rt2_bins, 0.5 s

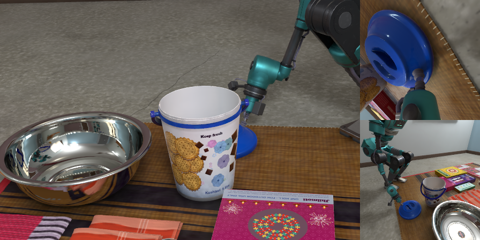R 311 -321 26, 45 2 -89, -85 -30 -44, 0. Camera 1225 867 775, -46 -78 -43, -84 54 -7

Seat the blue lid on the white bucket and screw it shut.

0 125 121 162 128 128 135 255
